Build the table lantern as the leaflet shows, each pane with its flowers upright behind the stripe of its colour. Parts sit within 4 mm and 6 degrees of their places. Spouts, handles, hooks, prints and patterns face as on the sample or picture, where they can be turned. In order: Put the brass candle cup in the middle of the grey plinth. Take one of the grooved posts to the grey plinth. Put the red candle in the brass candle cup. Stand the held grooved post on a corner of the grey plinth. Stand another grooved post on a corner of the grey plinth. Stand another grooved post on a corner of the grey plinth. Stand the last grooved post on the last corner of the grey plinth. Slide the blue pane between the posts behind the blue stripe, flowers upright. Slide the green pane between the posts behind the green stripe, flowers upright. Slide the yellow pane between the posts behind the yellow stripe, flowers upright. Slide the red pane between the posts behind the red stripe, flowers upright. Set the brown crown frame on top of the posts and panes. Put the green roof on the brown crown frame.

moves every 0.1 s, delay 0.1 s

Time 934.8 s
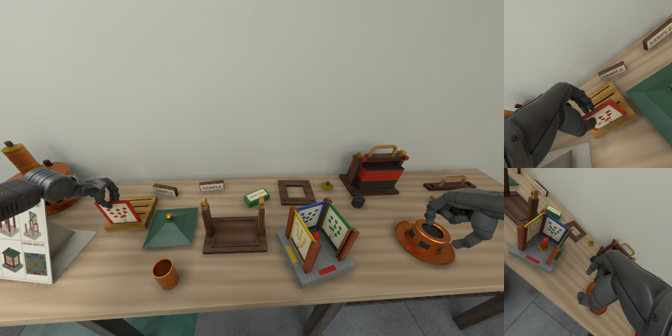C537 R601591311501600500477501597026t515519624i515575625m506543574r490540566l479539559e636559218 L374629367499600505508505401015t515468624i523438625m507438625r490460566l478460559e366560266

hold
hold
Lt500496500i500504500m500504500
hold
Lt500496500i500504500m500504500
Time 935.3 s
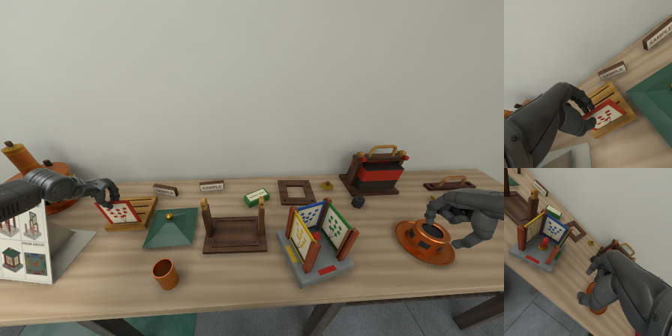C537 R601591311501600500477501597026t515519624i515575625m506543574r490540566l479539559e636559218 L374630367499600505509505401014t515467624i523439625m507439625r490460566l478460559e366560266

Lt500496500i500504500m500505500
Lt500496500i500504500
Lt500496500i500504500m500505500
Lt500501500i500505500m500503500
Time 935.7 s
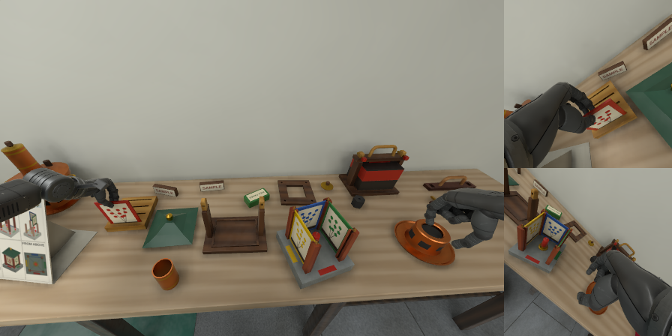C537 R601591311501600500477501597026t515519624i515575625m506543574r490540566l479539559e636559218 L374630367499600505509505401003t515462624i524445625m507445625r490460566l478460559e366560266

Lt500497499i500501499m500501499
Lt501491497i499502499m499503498r500500498l501500499
Lt501484495i499503498m499504498r500500497l501500497
L500496500t501485495i499506498m499506497
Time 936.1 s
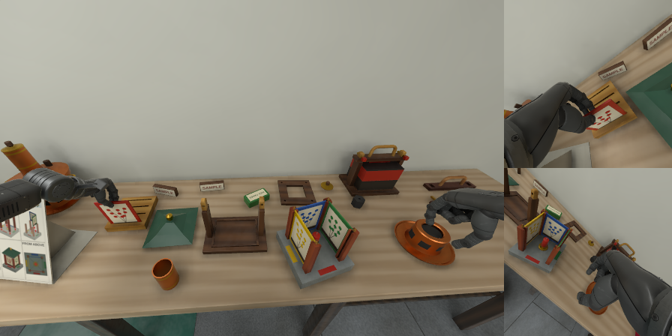C537 R601591311501600500477501597026t515519624i515575625m506543574r490540566l479539559e636559218 L374629367499600505509505401001t515462624i524446625m507446625r490460566l478460559e366560266

L500491500m500507497r500500497
L501481499i498507497r500500497l501500498
L501470498l501499498
L505462496500502500500r500500497l500500498
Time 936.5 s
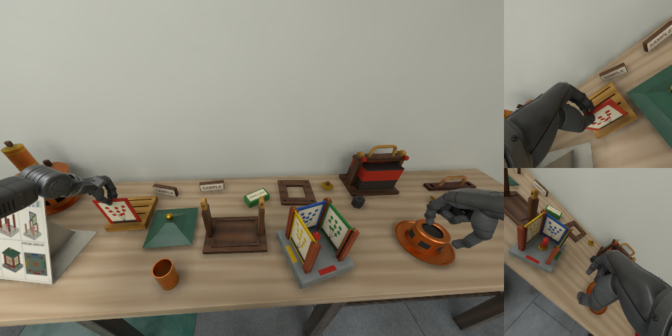C537 R601591311501600500477501597026t515519624i515575625m506543574r490540566l479539559e636559218 L374625367499600505509505401000t515460624i523446625m507446625r490460561l479460555e366560265

L511460494500506499500l500500498
L519463490500511499500r500499497l500500498
L528467487500517500500
L533470485499520500500
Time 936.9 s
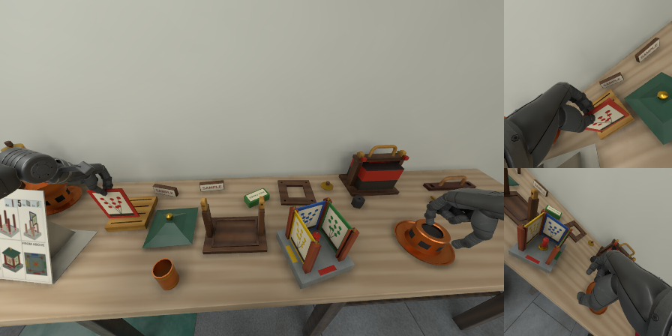C537 R601591311501600500477501597026t515519624i515575625m506543574r490540566l479539559e636559218 L377613365500600506502506400000t515460624i523446625m507446625r490460559l479460553e365558261

L536471485499521500500r500499498l500499499
L536471484499521500500
L537471484499521500500
L536471484499521500500r500499499l500499499
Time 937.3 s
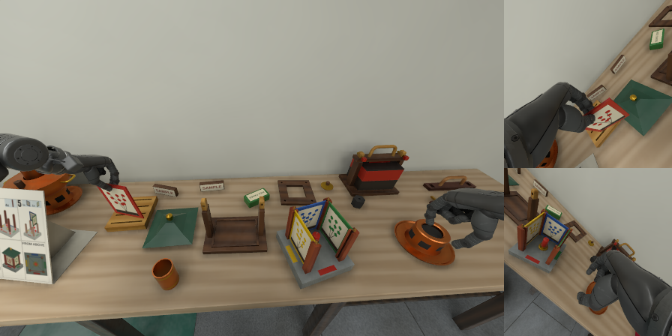C537 R601591311501600500477501597026t515519624i515575625m506543574r490540566l479539559e636559218 L392600358501600505472505404000t515460624i523446625m507446625r490458557l478459552e364557258

L536472484499521500500
L536472484499521500500
L536471484500521500500
L536471485500521500500
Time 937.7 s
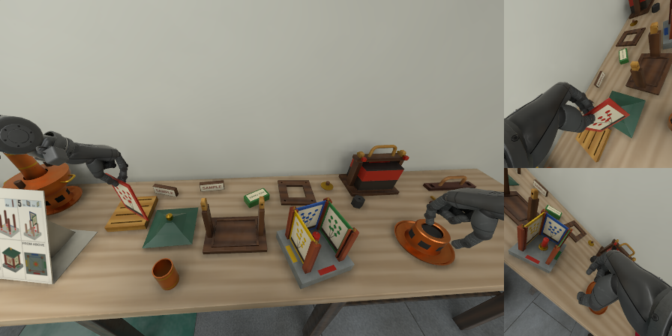C537 R601591311501600500477501597026t515519624i515575625m506543574r490540566l479539559e636559218 L404591352501600504450504414000t515460624i523446625m507446625r490458556l478458551e364557259

L536471484499521500500
L536472484499521500500
L536473484499521500500
L536478485499521500500
